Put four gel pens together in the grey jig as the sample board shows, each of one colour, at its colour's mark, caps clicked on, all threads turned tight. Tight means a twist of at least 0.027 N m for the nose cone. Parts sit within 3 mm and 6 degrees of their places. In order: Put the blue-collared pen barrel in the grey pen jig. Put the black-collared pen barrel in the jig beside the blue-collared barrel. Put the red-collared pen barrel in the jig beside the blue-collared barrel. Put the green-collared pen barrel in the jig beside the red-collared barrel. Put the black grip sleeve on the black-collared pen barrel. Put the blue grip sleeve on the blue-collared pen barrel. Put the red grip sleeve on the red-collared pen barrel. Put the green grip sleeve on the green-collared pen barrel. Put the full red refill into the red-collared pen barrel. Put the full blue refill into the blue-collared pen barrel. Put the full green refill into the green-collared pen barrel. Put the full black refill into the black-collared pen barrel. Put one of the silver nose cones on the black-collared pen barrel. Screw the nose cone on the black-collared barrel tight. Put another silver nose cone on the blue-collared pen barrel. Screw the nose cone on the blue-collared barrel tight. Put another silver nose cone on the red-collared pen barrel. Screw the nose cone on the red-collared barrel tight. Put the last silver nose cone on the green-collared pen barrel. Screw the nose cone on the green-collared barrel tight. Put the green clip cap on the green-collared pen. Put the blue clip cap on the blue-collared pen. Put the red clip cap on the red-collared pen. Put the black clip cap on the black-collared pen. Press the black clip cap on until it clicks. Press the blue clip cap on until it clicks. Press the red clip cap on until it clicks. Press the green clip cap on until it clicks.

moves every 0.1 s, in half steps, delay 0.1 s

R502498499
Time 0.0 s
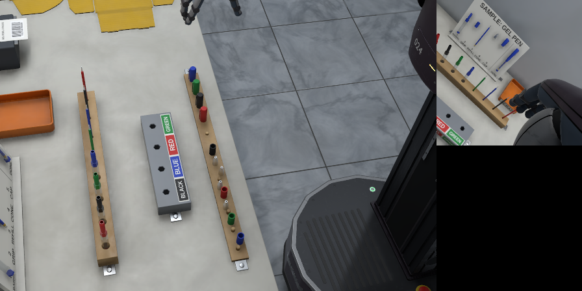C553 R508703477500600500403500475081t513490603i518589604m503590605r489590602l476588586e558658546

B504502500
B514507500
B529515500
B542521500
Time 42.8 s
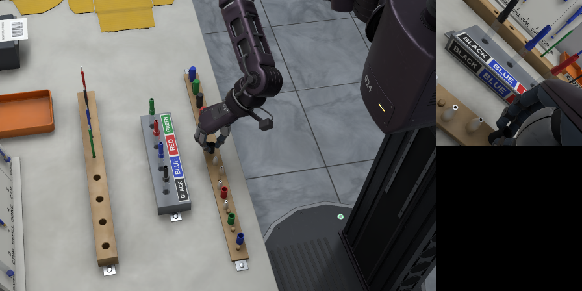C553 R512778457500600500402500480008t513530605i520551605m505550606r492534552l482533547e521707523

R476424468e478430474
R465418452
R457420444
R456426443e479400441
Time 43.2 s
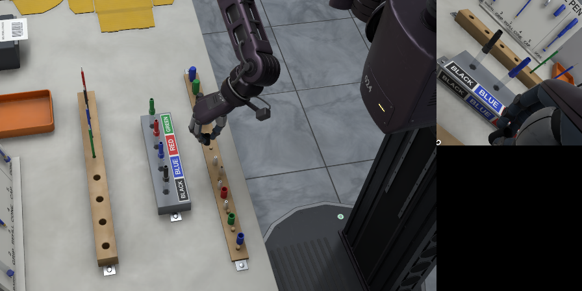C553 R507764452500600500402499480008t513530605i520551605m505550606r491535551l482534546e518696519

R452430441e483400436
R448438434e487422434
R445458426e487472439
R445478431e487488439
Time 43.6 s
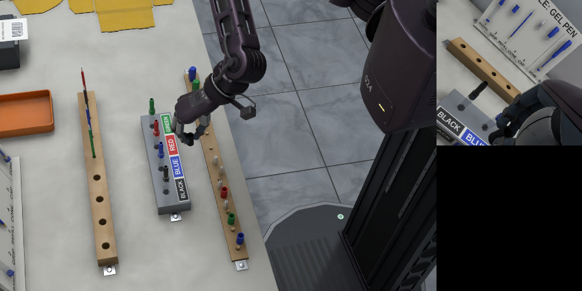C553 R498751440500600500402500480008t513530605i520551605m505550606r491535551l482534546e515680507

R454494439
R467506455
R477512470
R489512483
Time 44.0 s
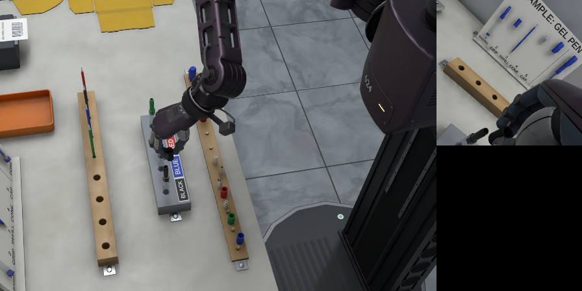C553 R488749428500600500402500480008t513530605i520551605m505550606r491535551l482534546e512679497

hold
hold
hold
R506504498502500503500
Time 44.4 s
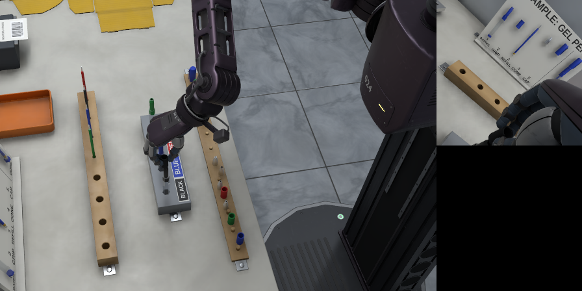C553 R487750426500600500402500480008t513530605i520551605m505550606r491535551l482534546e512681495

R508508497506500508500
R506514498
R504518499
R503526501
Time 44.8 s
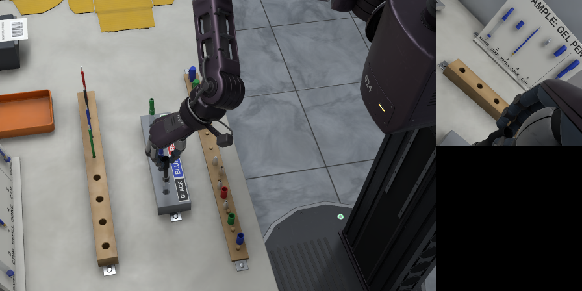C553 R487752426496600502402497480008t513530605i520551605m505550606r491535551l482534546e511682493

R503530501
R502530499502500499500
R503526498
R503520498
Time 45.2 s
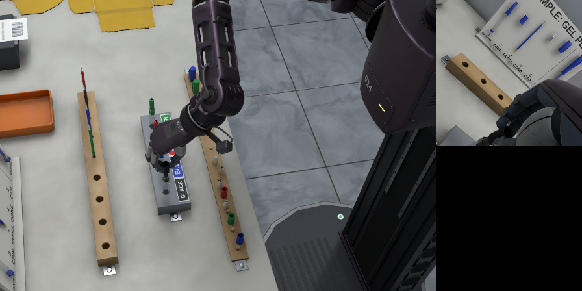C553 R487757427497600503402497480008t513530605i520551605m505550606r491535551l482534546e511685492

R502512499
R502506499
hold
hold
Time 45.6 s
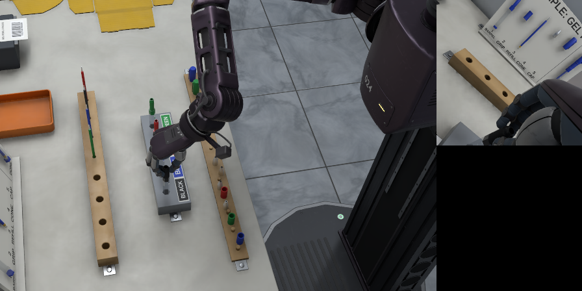C553 R487760427497600503402498480008t513530605i520551605m505550606r491535551l482534546e511687492

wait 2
Rt500504499i499498500m500497499
Rt500502500i500499500m500499500
Rt500499500i500501500m500501500
Rt500497500i500503500m500503500
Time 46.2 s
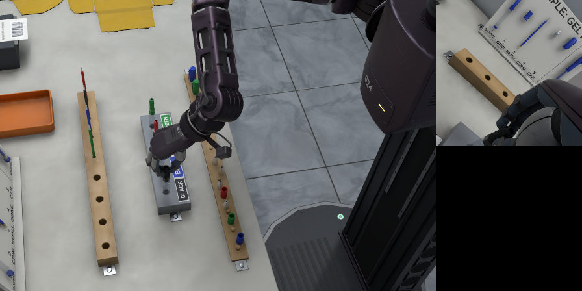C553 R487760427497600503402498480009t512529605i520551605m505551606r491535551l482534546e511687492

Rt500495500i500505500m500505500
Rt500489499i500510500m500510499r500500502l500500501
Rt500491499i500506500m500507499
Rt500495500m500504500l500500501
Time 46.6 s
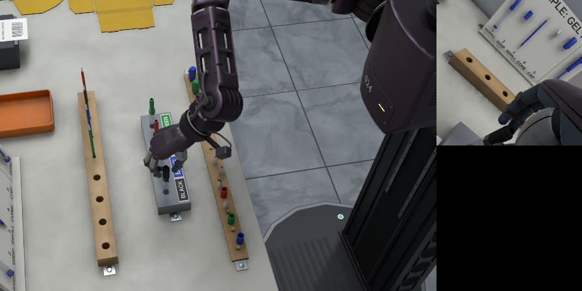C553 R487760427497600503402498480024t512522605i520559605m505558605r491535552l482534547e511688492

Rr500500502l500500501
Rl500500501
Rl500500501
hold
R503496498r500499501l501500501e501490497
R503486498
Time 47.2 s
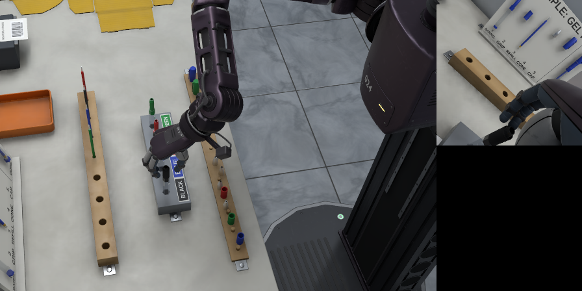C553 R487760427497600503402498480029t512519605i520560605m505560606r491535555l481534549e511688492

R505474497
R513460491l500499501
R525452483e504460485
R551460465499500498500e506448459
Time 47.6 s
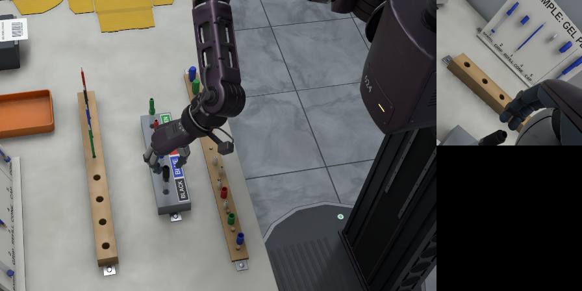C553 R489755426497600503402498480029t512519605i520560605m505560606r491534556l482533550e511684492

R575480446e509444428
R589510439499500498500e510464408
R589530439499500498500e512484400
R582548446e508518409
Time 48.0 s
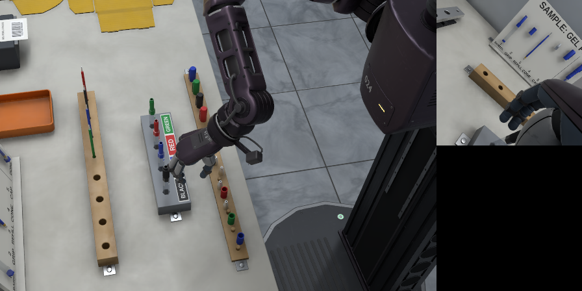C553 R502753416498600502402498480029t512519605i520560605m505560606r491534556l482533550e513675480

R576560448498500497500e509540417
R571568452
R568568454e510570433
R559562459499498498500e507582454
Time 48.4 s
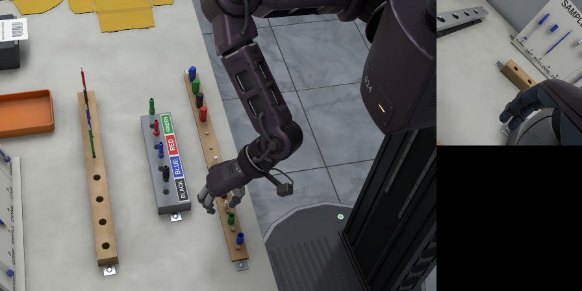C553 R516764407499600501402499480029t512519605i520560605m505560606r491534556l482533550e514681463

R546554468
R530544480
R519530489
R510516493
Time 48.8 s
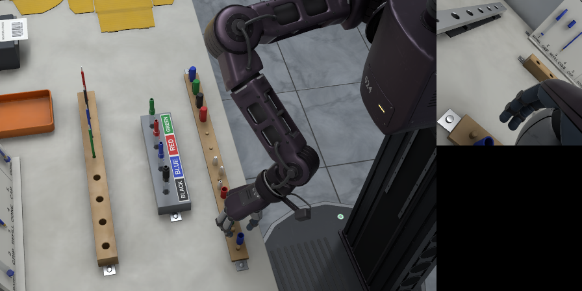C553 R524774401500600501402500480029t512519605i520560605m505560606r491534556l482533550e516694455

R506506498
hold
hold
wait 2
R502512499t500506500i500496500m500495500
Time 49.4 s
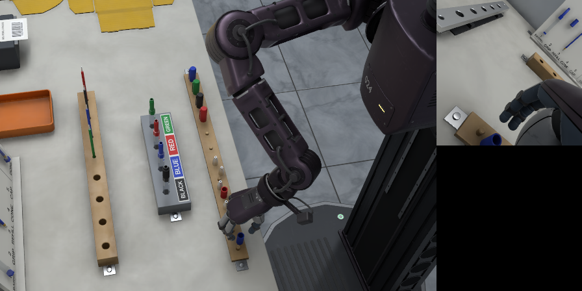C553 R525776401500600500402500479029t512519605i520560605m505560606r491534556l482533550e517696454

R502522499i500495500m500494500
R502528499t500506500i500495500m500494500
R500522500t500506500i500495500m500494500
R501512502t500505500i500495500m500494500
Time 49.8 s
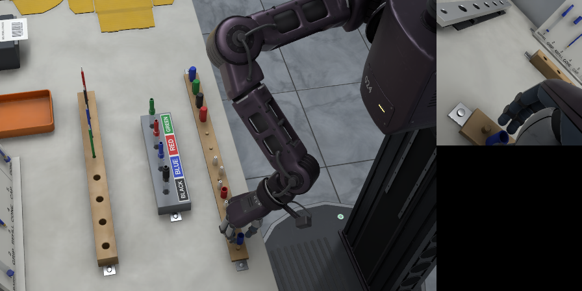C553 R525779401500600500402500479017t512525605i520555605m505554606r491534556l482533550e517699453

Rt500506500i500495500m500494500
Ri500495500
R502500499t500501499i500495500m500499499
Rt500504499i499499500m500497499
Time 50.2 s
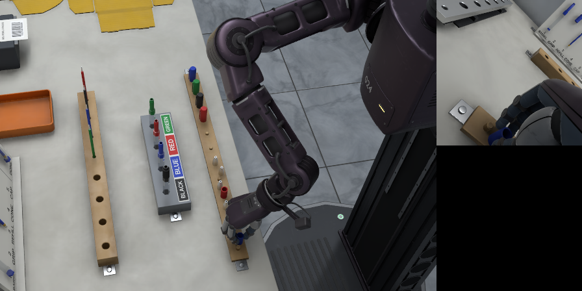C553 R525780401500600500402500479009t513528606i520549606m505550606r491534556l482533550e517700453

Rt501509497i499499499m500495498r500500499l501500499
Rr500500498l501500498
Ri500498499r500500497
Rt500507498l500500498
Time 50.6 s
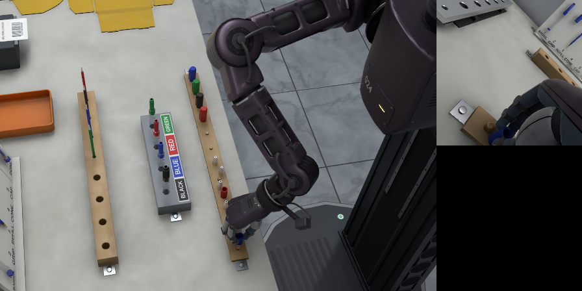C553 R525781401500600500402500479008t513529605i520550605m505549606r491533554l482533549e517700453

hold
hold
R502502499i499497499r500501499l500501499
hold
hold
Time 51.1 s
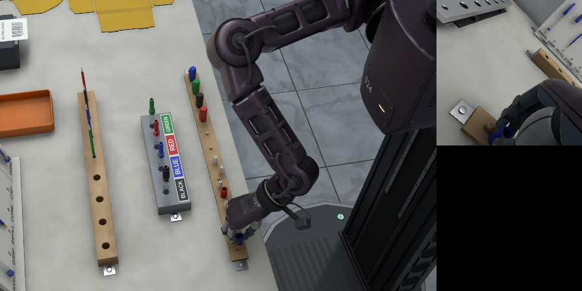C553 R525781401500600500402500479007t513529605i520550605m506549606r492534552l482533547e517700453

R501500502
hold
hold
R500488500
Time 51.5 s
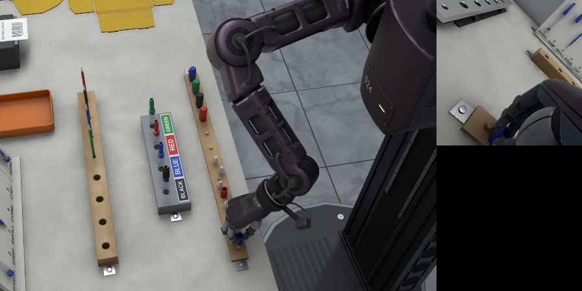C553 R525781401500600500402500479007t513529605i520549605m506549606r492534552l482534546e517700453

R500474500
R495456506e492460513
R486442515
R467432533e488416535
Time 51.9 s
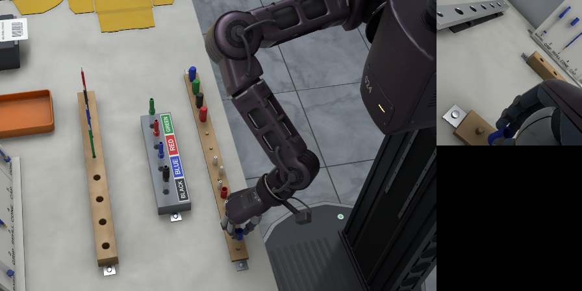C553 R524775402500600500402500479008t513529605i520549605m506550606r492534552l482534546e517697454

R451430548e487408555
R440430561e485414578
R438432562e487432591
R436434566t499506498r500500499e493438597
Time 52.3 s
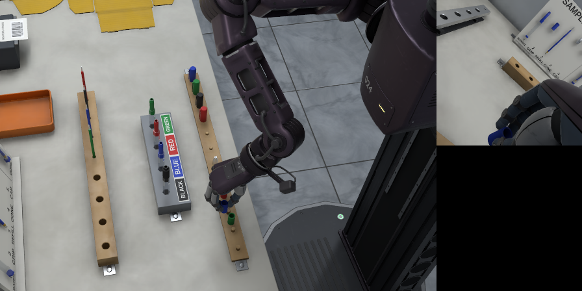C553 R515762411500600500402500479007t513529605i520549605m506550606r492534552l482534546e514682464

R435438564e501444594
R431448569500502500500e504458599
R429458570e505478603
R426474572
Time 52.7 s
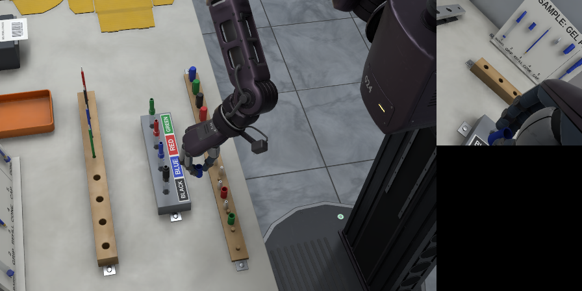C553 R502751424500600500402500480008t512529605i520549605m506549606r492534551l482534546e514671483

R428484571
R436496563e508520579
R448504552e505538567
R463512535e502536545
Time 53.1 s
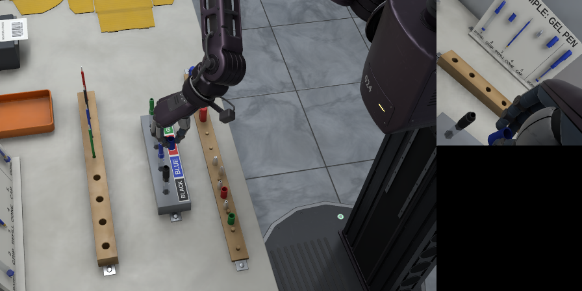C553 R488748437500600500402500480008t512529605i520549605m506549606r492534551l482534546e515671501

R477514520e501522526
R491510508
hold
hold
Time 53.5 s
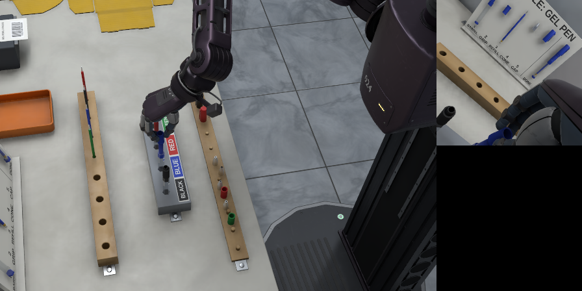C553 R484750441500600500402500480008t512529605i520549605m506549606r492534551l482534546e515676507

hold
R503502498505500504500
R505506497508500509500
R504512495
R502518496
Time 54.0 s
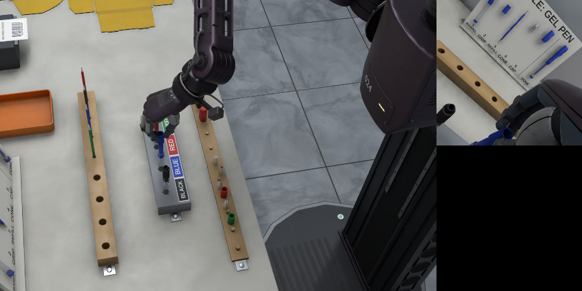C553 R484751441497600503402498480008t512529605i520549605m506549606r492534551l482534546e515677506

R502524499
R503530501
R503528498
R503526498
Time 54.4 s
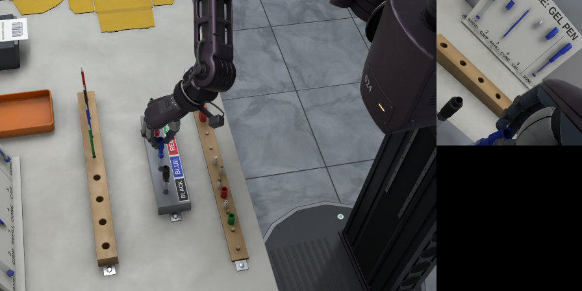C553 R484756441496600504402497480008t512529605i520549605m506549606r492534551l482534546e514680504

R502518499
R502514499
hold
hold
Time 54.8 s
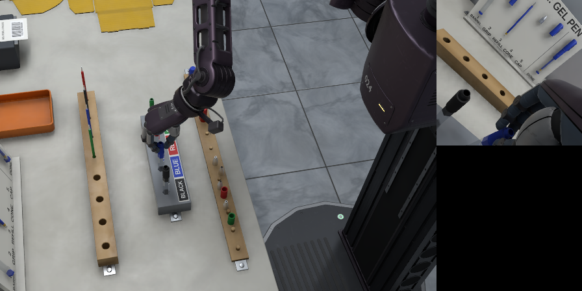C553 R484760441496600504402497480008t512529605i520549605m506549606r492534551l482534546e513683504

hold
Rt500503500i500499500m500497499
Rt500501500i500499500m500499500
Rt500498500i500502500m500502500
Rt500496500i500505500m500505500
Rt500490499i501511500m500512499r500500501l500500501
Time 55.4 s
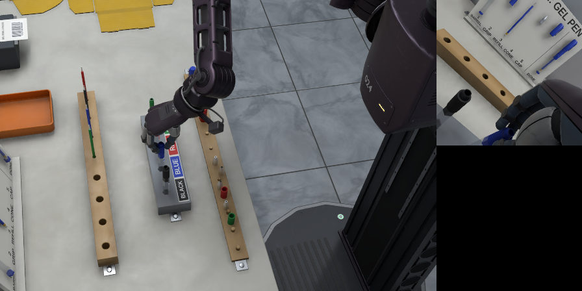C553 R484760441496600504402497480011t512527605i520550605m506551606r492534551l482534546e513683504

Ri500509500r500500502l500499502
Rt500494499m500506499r500499502
Rt500498500m500501500r500500502l501499502
Rm500499500r500500502
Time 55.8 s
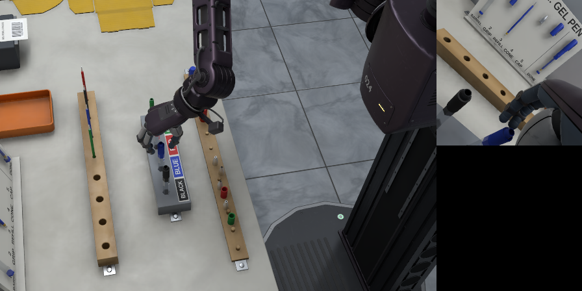C553 R484760441496600504402497480030t512518604i520560605m506561605r492534553l482533548e513683503

Rl500500501
Rr500500501l500500501
R502498499r500500501
R502490499
R503478498e503482501
R511464495500496500500e506470505
R527454489500492500500e508464504
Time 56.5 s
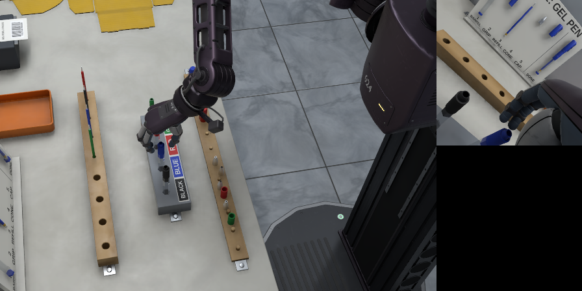C553 R484758441496600503402497480030t512518604i520560605m506560605r492534555l482532550e513682504

R552458481499484498500
R581476469498474497500
R598510462498466497500
R598542462498466497500
